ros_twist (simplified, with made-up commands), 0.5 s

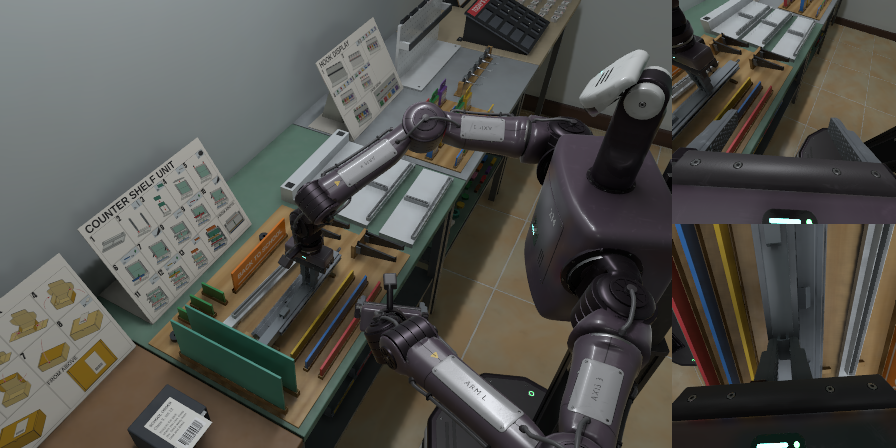R 617 -88 81, 1 -1 -100, 92 -39 2, 13. L 413 87 231, -3 -82 -58, -100 3 1, 110. Base. Camera 441 805 1137, 9 -72 -69, -99 -12 0

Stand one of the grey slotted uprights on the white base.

right_twist: {linear: {x: 0.075, y: -0.099, z: 0.157}, angular: {x: 0.19, y: -0.58, z: 0.33}}
right_gripper: {position: 0.000}
left_twist: {linear: {x: 0.000, y: -0.001, z: 0.000}, angular: {x: 0.00, y: 0.00, z: 0.00}}
left_gripper: {position: 0.110}
cmd_vel: {linear: {x: 0.000, y: 0.000}, angular: {z: 0.000}}
